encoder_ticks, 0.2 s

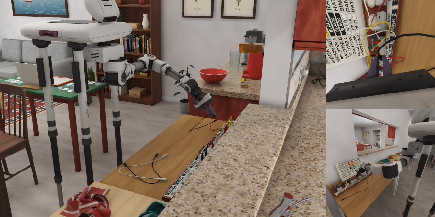R joints -92 95 106 113 -62 -41 41, 736 294 861, 63 8 -78, -75 -22 -63, 11. Torso joints 634. Base. Camera 1321 -1523 1564, -43 84 -33, 89 45 -1
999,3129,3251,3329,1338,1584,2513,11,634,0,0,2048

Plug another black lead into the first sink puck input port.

1022,3071,3207,3349,1378,1517,2318,0,633,0,0,2048
